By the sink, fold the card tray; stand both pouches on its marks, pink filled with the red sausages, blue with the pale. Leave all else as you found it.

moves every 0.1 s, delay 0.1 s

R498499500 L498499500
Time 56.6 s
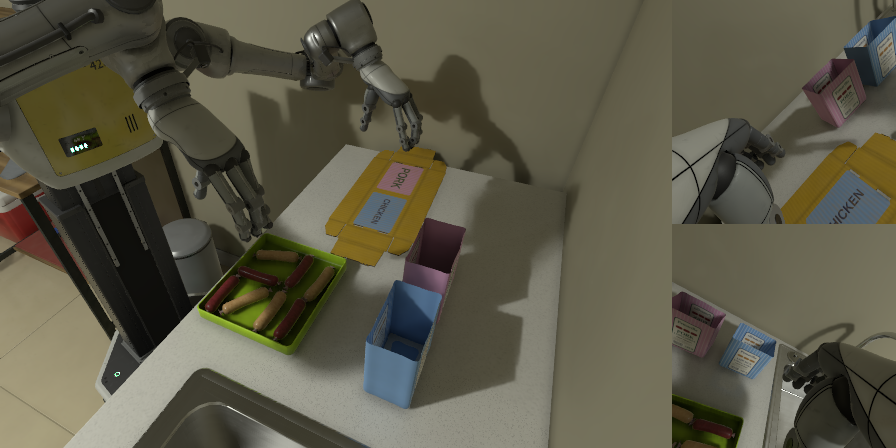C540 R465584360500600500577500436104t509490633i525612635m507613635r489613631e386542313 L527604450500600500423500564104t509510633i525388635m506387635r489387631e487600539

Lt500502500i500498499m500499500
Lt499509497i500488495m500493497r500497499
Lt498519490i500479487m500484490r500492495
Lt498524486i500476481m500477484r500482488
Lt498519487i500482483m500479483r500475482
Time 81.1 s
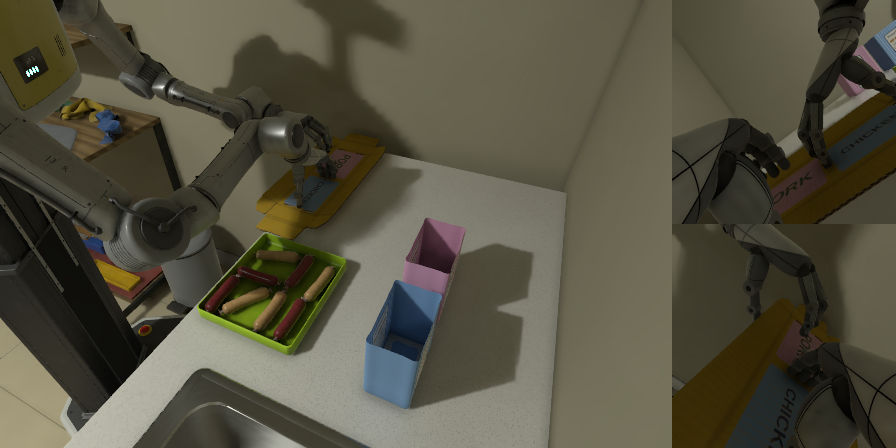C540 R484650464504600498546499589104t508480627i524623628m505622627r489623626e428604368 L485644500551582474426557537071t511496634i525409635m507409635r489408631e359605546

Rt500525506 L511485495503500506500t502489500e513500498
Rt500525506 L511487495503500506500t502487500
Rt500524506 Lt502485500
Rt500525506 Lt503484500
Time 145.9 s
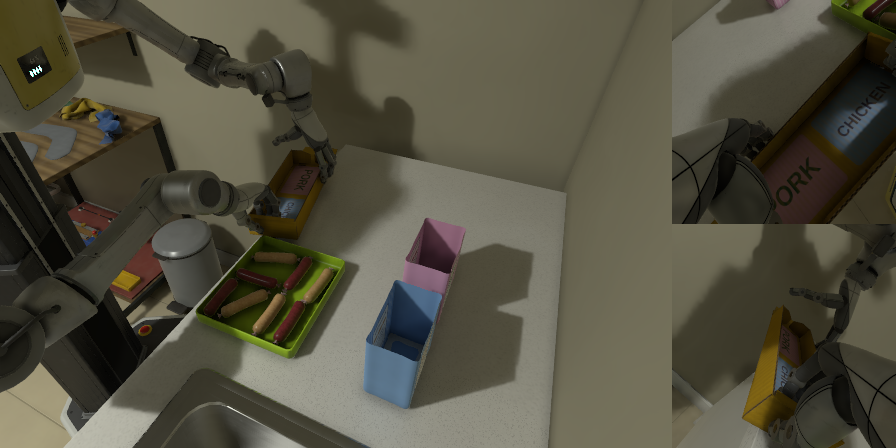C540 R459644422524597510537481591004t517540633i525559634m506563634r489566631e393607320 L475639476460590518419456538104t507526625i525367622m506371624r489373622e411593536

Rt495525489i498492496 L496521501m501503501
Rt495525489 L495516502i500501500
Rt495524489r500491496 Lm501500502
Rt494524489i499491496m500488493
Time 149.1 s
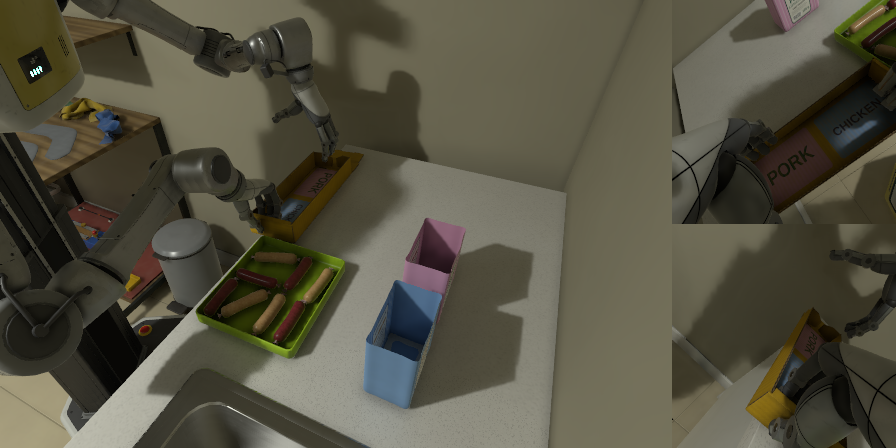C540 R459644422516599493539501592003t517542633i524561635m507561633r489561629e403606325 L477621475460590519419456538104t507527625i525368622m507374625r489373622e417587537

R500498502493500503500t493525489 Lr500497498
R499498501494500502500t493526489 Li500501501m500498499r500498499
R499499500497500501500t493526489i498489496
Rt493527488 Li500501500m500499500
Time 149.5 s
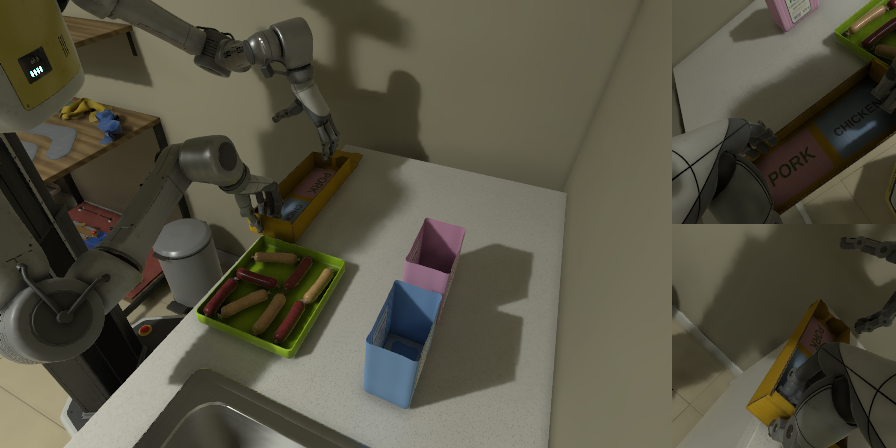C540 R459644422512598484539510592004t517541633i525561634m508560633r489560629e408606328 L477621475460590519419456538104t507527625i525369623m507371624r489370620e418587537

Rt493527488
Rt493527488r500499500
Rt493527488
Rt493527488
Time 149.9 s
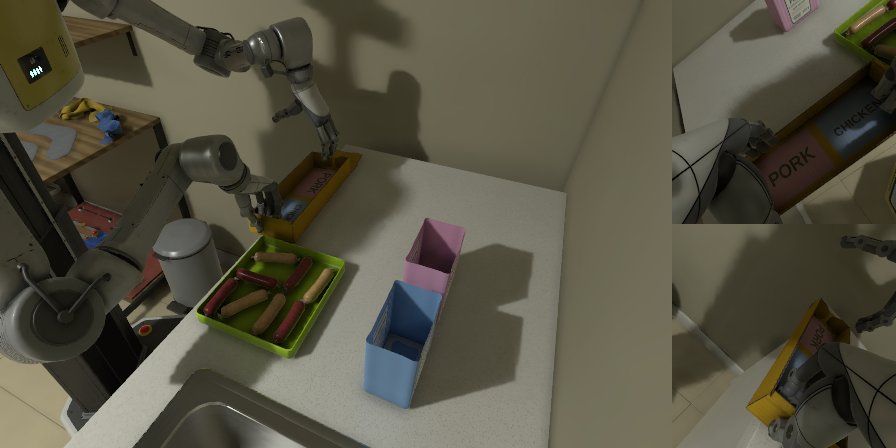C540 R459644422512598484539510592004t517541633i524561635m508560633r489560629e409605329 L477621475460590519419456538104t507527625i525370623m507370624r489370620e418587537

R499501500t493527488 L497498500
Rt493527488
Rt493527488 L498498500
Rt493527488m498489494
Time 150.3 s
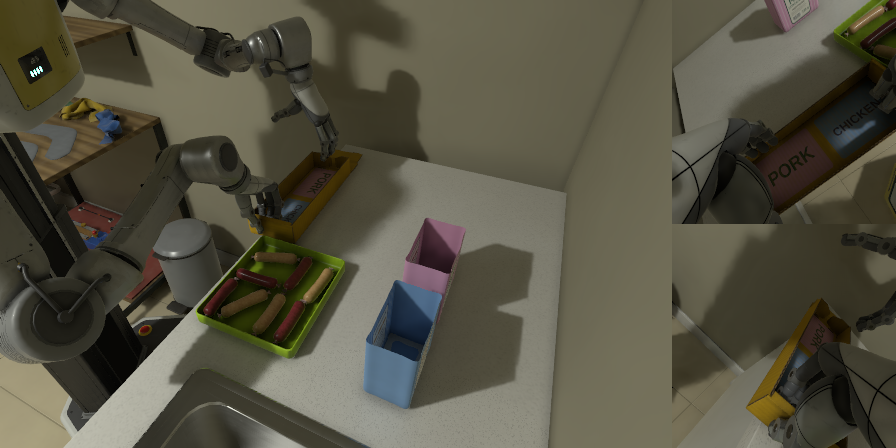C540 R459645422512598484539510592004t517541633i524561635m508560633r489560629e408606329 L477620475460590519419456538104t507527625i525370623m507370624r489370620e417587537

Rt493527488
Rt493527488
R499500500t493527488 L496510500500499499500
R499502500t493527488 L493526500
Rt493527488 L493538501499499499500
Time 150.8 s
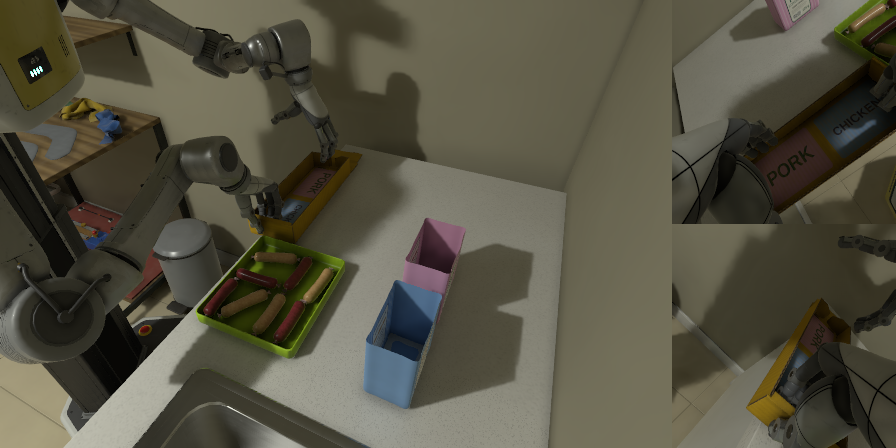C540 R459645422512598484539510592004t517541633i524561635m507560633r489560629e408606329 L476623475460590518418456538104t507527625i525370623m507370624r489370620e417588537

Rt493527488 L496543501499499499500
Rt493527488 L497539500
Rt493527488 L497531500
R499501500t493527487 L496523500
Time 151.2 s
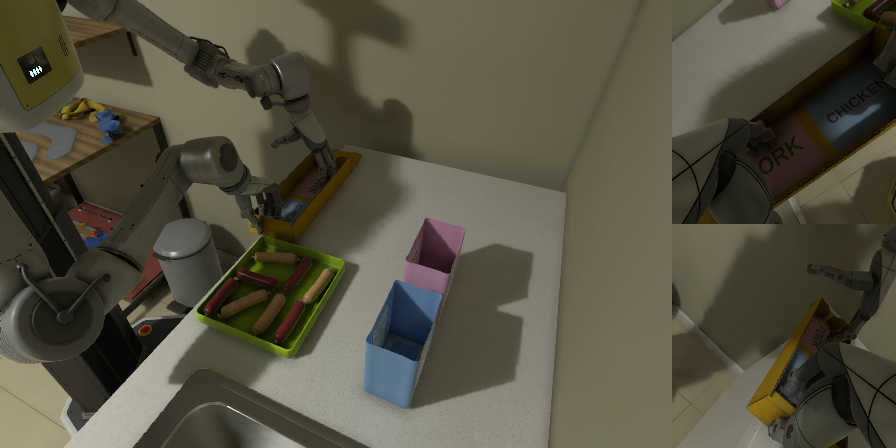C540 R459645422512598484539510592003t517541633i524561635m507560632r489560629e408606329 L475638476461590517418457537104t507527625i525370623m507370624r489370620e410594536

Rt493527487 L496517501
Rt492527488 L495515502
Rt492527488 L495514503i500499500m500496500
Rt492527488 Lm500495501
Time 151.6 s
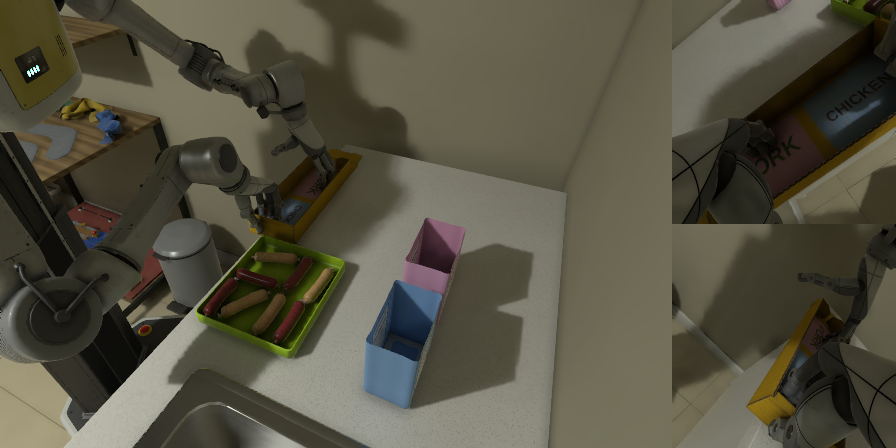C540 R459645422512598485539510592003t517541633i524561635m507560633r489560629e408606329 L475643475466593515415463538104t507527625i525371623m507373623r489370620e407596536

Rt492527488 L497512502
Rt492527488 Lm499494501
R500499500501501503500t492527488 Li500498500
R500498500502504508500t492526488i499490496 Lm499492501
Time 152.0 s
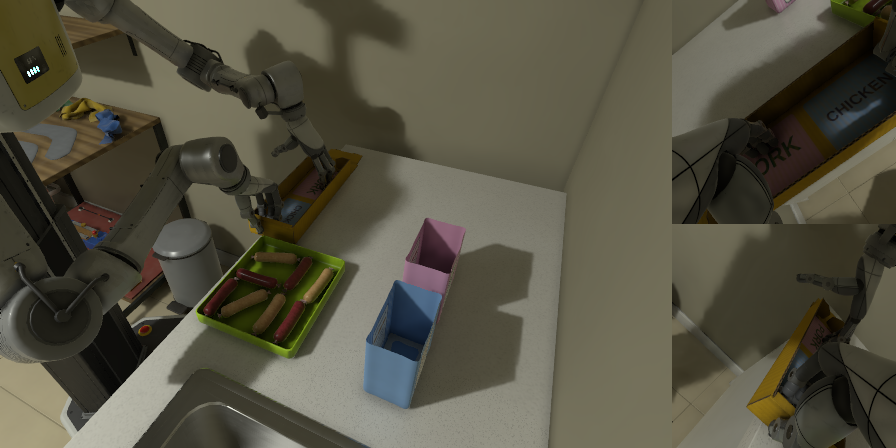C540 R459645422512598485539510592003t517541633i524561635m507560633r489560629e409606329 L475644475467593515415464539104t507527625i525372624m507374624r489370620e405597537

R500496499504506512500t492521492i500493498m499490495r500500501 Li500497500m499491501
R500495499505507514500t494516494i500495498m499492496 Li500497499
R500493498505508516500t497507498i499497499m499496498r500499500 L496512502i500496498m499489499
R499492498505509516500t500501500i499499500m500499500r500498499
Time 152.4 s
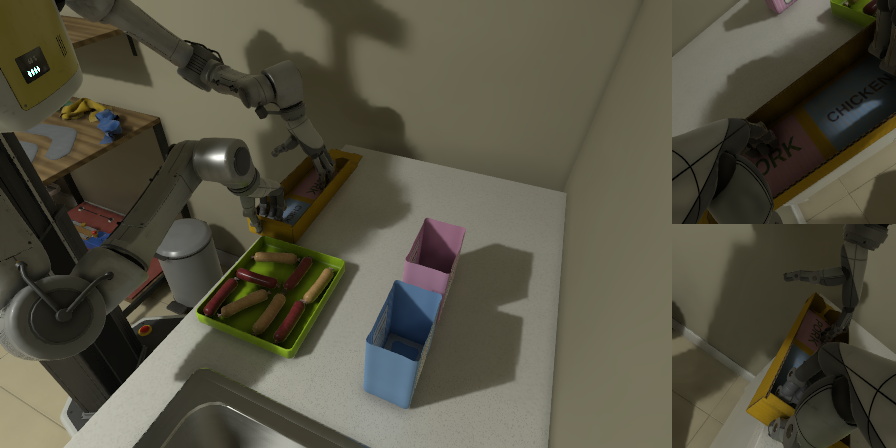C540 R459644422494599490545512589005t517541633i525562635m507561633r489562630e410605329 L475644475468594515415465539104t507527625i525372625m507374625r489370620e405597537

R500493498504509516500t500500499i499499500r500498499 Li500495498m499488499
R500494498502510515500t500500499 Lm499487499
R500494499497510515500i500499499m500497498r500496498 Li500499499m499486498
R501494501494510514500t500499500i500500499m500497498r500496498 Li500502500m498485498
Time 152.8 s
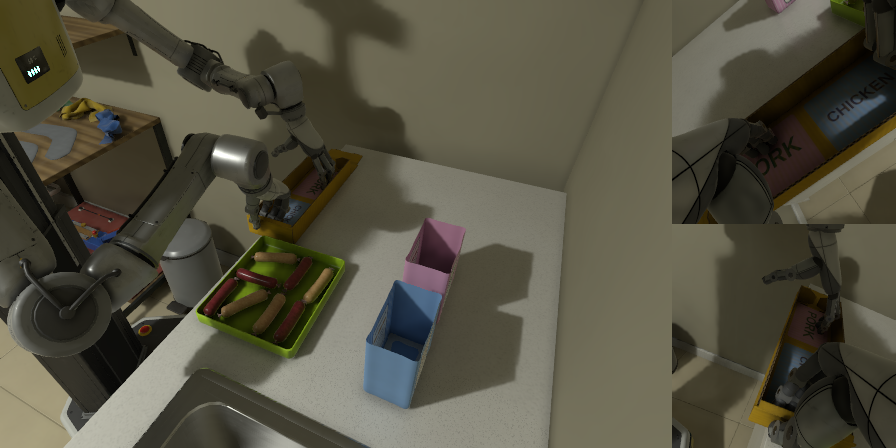C540 R458642422471596497553519583008t517540633i525563636m508565635r489567631e413604330 L475644475468593515415464539104t507527625i525367623m507374624r489370620e405597537

R502494501492511513500t499495500i500504499m500500497r500498498
R502495501491511513500t499496501i500503500m499499498r500496497 Li500502501m498484498
R502495501491512513500t499493501i500505501m499503499r500498497
R503495502492513511500i500505501m499506501r500499498 Lm498484497
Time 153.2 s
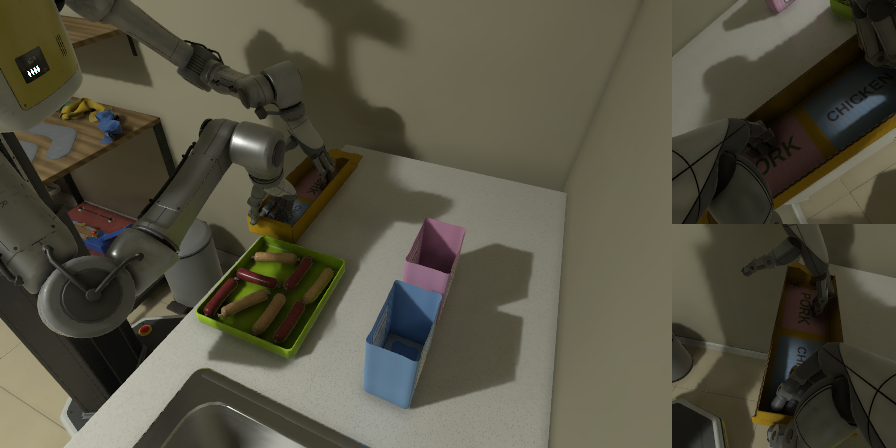C540 R458640423453588492559538571015t516535634i525566635m507567633r489572631e419603336 L475644475468593515415464539104t507527625i525370623m507373624r489370620e405597537

R503496503493515509500m499506501r500498498
R503496503494516507500m500503501r500497499 Lm498483497
R502498503495517504500t500499500i500501500m500500501
R503499502494518501500r499495499
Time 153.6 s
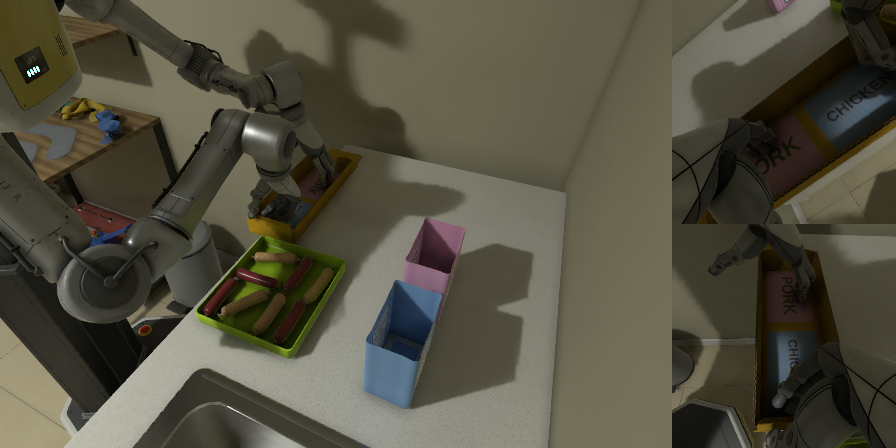C540 R459638425441581496567551554024t515531634i525570636m507573635r489576631e423603341 L475644475468593515415464539104t507527625i525370624m507373624r489370620e405597537

R502500501495516500500 Lm497483497
R501500501496512500500m500499500r499494499 Lm497483496
R501503500497507500500
R500507500498503500500r499493499 Lm497483496
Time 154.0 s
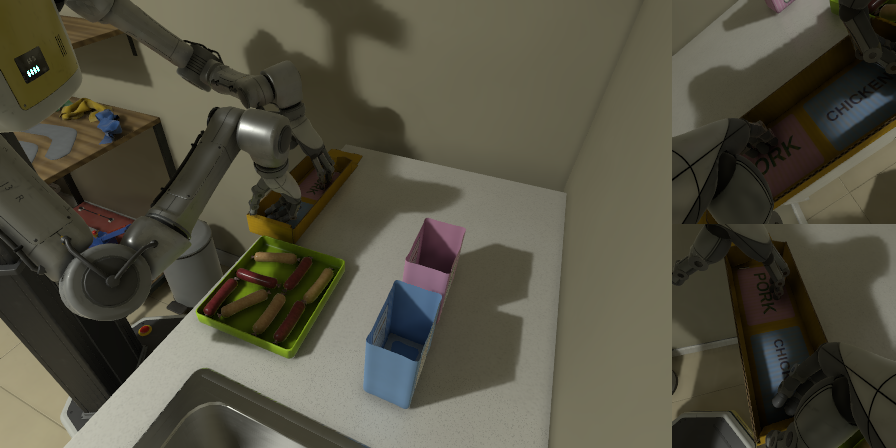C540 R460638426441581503575554538025t515530634i525571636m507572635r489576631e421604344 L475644475468593515415464539104t507527625i525370624m507373624r489370620e405597537

R500507499
Rr500495500 Lm497482496
hold
hold
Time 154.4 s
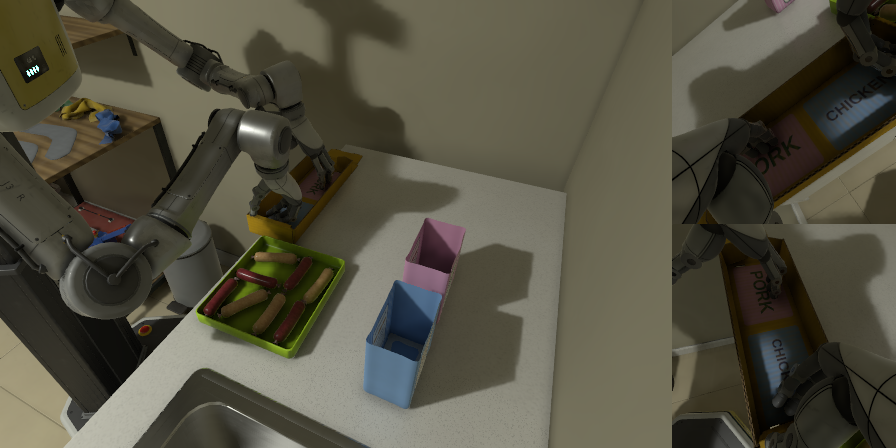C540 R460639426441581503576554535027t515528634i525571636m507571635r489572631e421605345 L474644476468593515415464539104t507527625i525370624m507372624r489370620e405597537

R498506498499502499500t500503500
R498509498498503497500
R498511498497503496500t501505500r499497500
R498512498497503496500
R498512497t501508499r499498500
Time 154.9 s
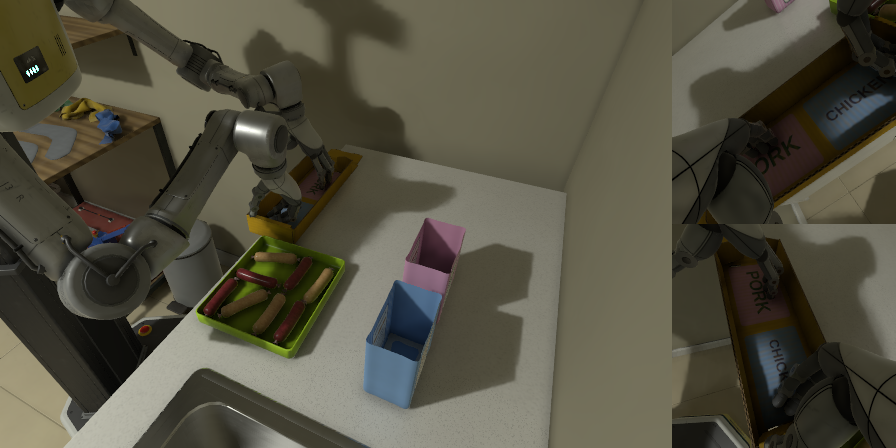C540 R460640426444583503579552533029t514526635i525571636m507571635r489571631e420605345 L474644476468593515415464539104t507527625i525370624m507372624r489370620e405597537

R497512497t501508499i500499500 Lm497483496
Rt501512498i500496499m500499500
Rt502513498i500495499
Rt502513498r500499500
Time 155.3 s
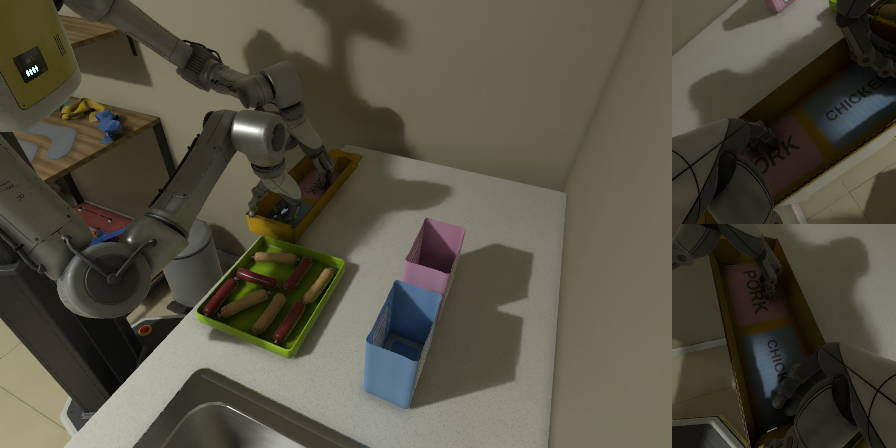C540 R461640427446584502580551531031t514522635i525568635m507571635r489571631e420605345 L474644476468593515415464539104t507527625i525370624m506372624r489370620e405597537

Rt501513498m500499500
R497510497t501513498r499499500
R497505497
R498501497500502499500t501512499r499499500
R499501498500505499500t501511499r499498500
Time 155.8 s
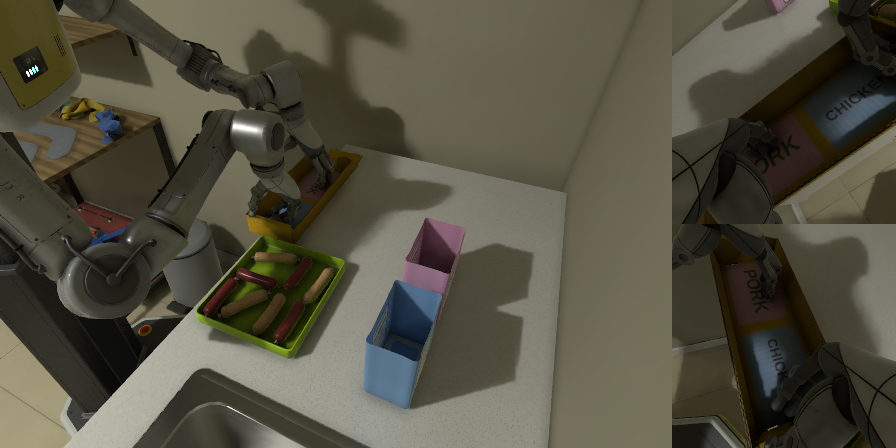C540 R460640426446584502580551531026t514525634i525566635m507570635r489573632e420605345 L474644476468593515415464539104t507527625i525370624m506372624r489370620e405597537

R500503498500508500500t501510499r499498499
R500507499
R500510499t501509498
R500513499499502500500t501510498r499498500
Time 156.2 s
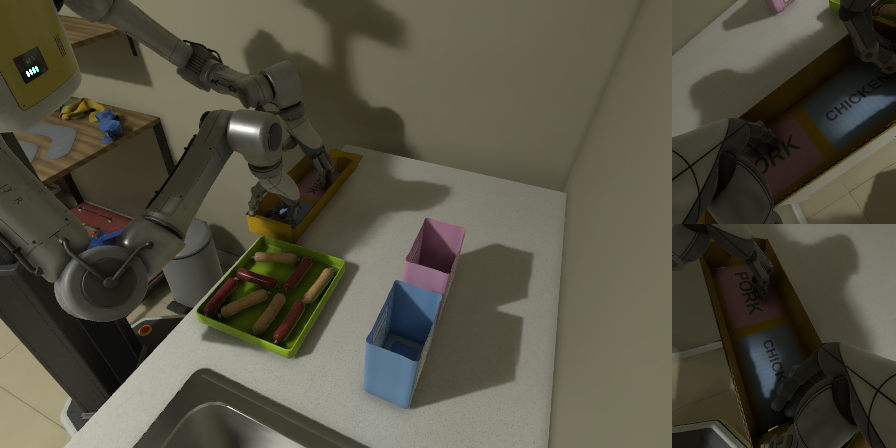C540 R460640426446584506582550526026t514525635i525566635m507569635r490575631e419606345 L474644475468593515415464539104t507527625i525370624m506372624r489370620e405597537

R499515498t501509498i500501500r499499500
R498514498t501513498
Li500500499m498483496
R497513498t502515499
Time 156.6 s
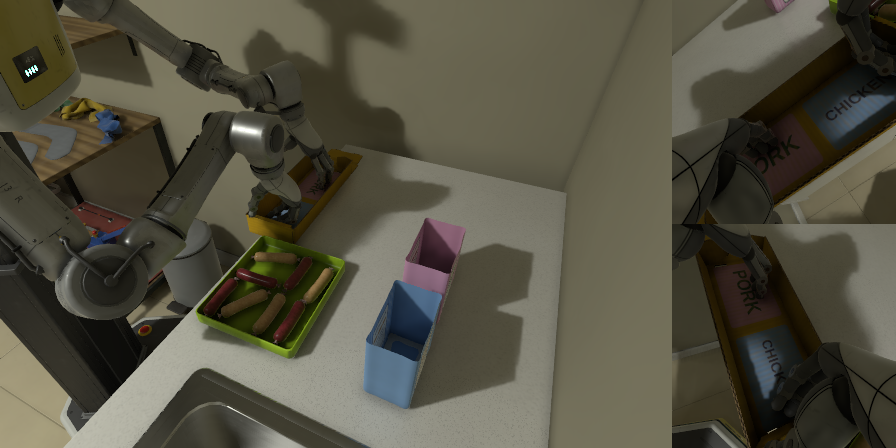C540 R461640426446584506582551525031t514521634i525566635m507569635r490573631e419606346 L474644476468593515415464539104t507527625i525370624m506371623r489370620e406597537

R497513498500501499500t502515499i500499500
Rt502515499 Li500500501
Li500500501
Rt502515498
R497512498501503496500t502515498
R497512497501506493500t502515498
R497512497501507491500
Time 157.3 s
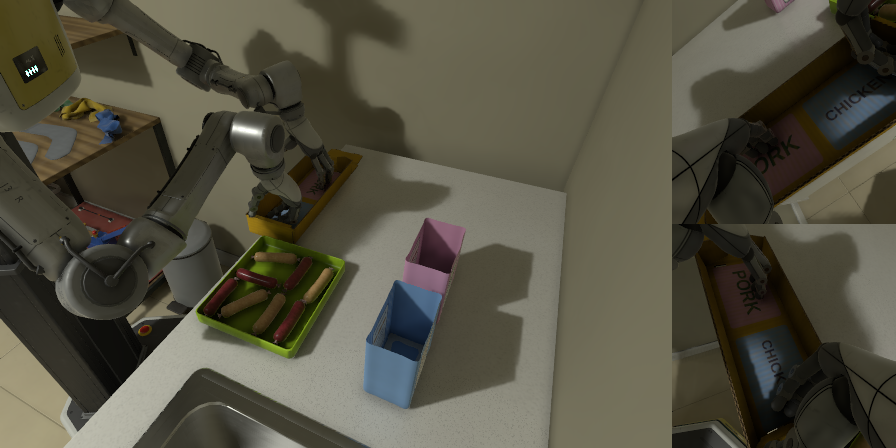C540 R461640426447584507583550524031t514520634i525566635m507569635r489573631e419607345 L474644476468593515415464539104t507527625i525370624m506372623r489370620e406597537

R496513498501506492500t502516499
R496516499501504494500t502516499
R497519499
R497519499t502517498 Li500501500m498484497
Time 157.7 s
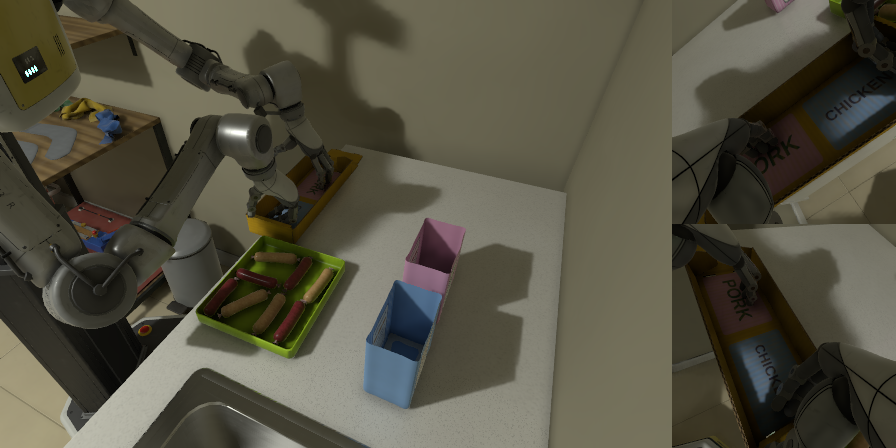C540 R461640426454588512588543520033t513519634i525566635m507569635r490576632e415608344 L474644475468593515415464539104t507527625i525370624m506371623r489370620e406597537

Rt502518498
Rt502518498
Rt502518499 Lm499485497
Rt502518499 Li500499500
Rt502518499
Rt502518499
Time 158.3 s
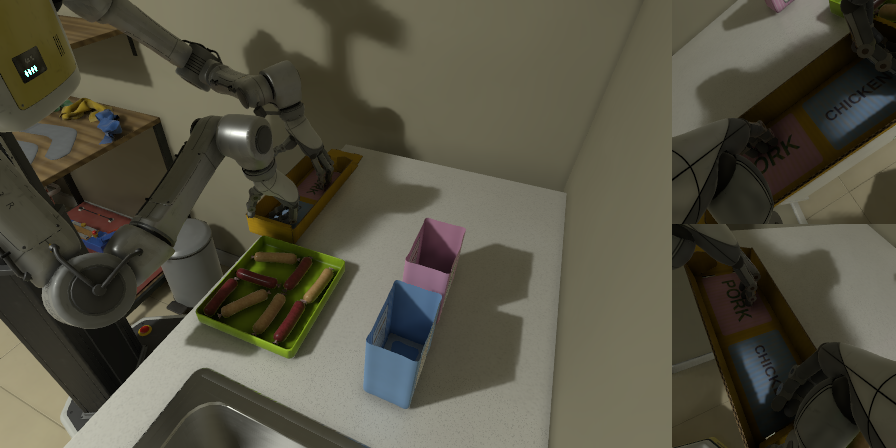C540 R462640426454588512588543520034t513517634i525566635m507569635r490575631e415608344 L474644476468593516415464539104t507527625i525371624m506371623r489370620e406597537

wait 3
R495513499501501499500
R495507499502500501500
R495503499502500502500
R497500499502501503500t502515498r499498499
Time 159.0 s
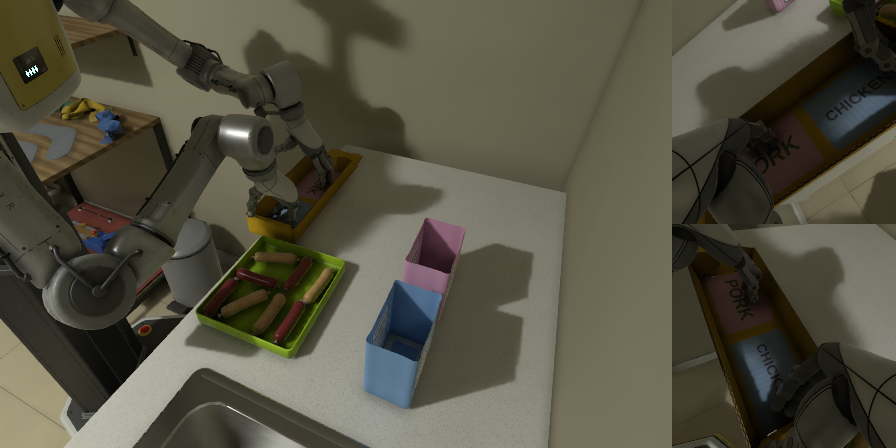C540 R461640426452587513587545521031t514521634i525566635m507569635r490577632e415608343 L474644476468593515415464539104t507527625i525370624m506371624r489370620e406597537

R499499500503502505500t501513498r499497499
R501499500503503506500t501510498r499497499
R501503500501503504500t501508499r499498499
R500506499499502500500t500504499i500504500m500502500
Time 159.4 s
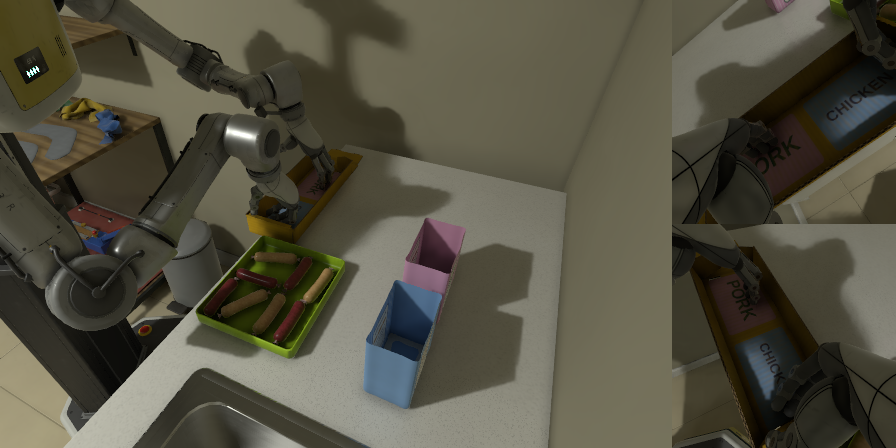C540 R460639426445582517583551522020t515531634i525566635m507569635r489580632e415608344 L474644476468593515415464539104t507527625i525370624m507372624r489370620e406597537

R499507499i500501500m500499500r500499500
Rt500503500m500499500
Rt500502500m500499500
R499506499
Rt500502500i500501501m500501500
